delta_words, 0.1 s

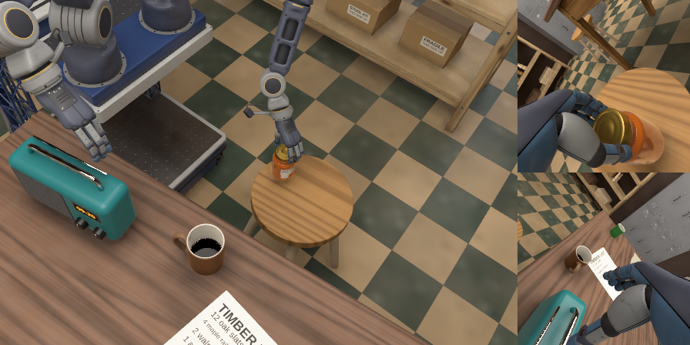R -267 723 550, 0 100 0, 79 0 -62, 81, tips 13 -10 103, 18 89 104, 3 90 105, -11 90 102. L 148 1157 846, 0 100 0, -56 0 83, 52, tips 14 -9 105, 18 -73 105, 2 -74 105, -11 -68 102. Camera 1761, 5 83 55, 100 -6 0

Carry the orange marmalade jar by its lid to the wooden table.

R down 1 L left 1 up 5 near 1 tipaway 0 close 15t502456484i499527495m501517497r501507499
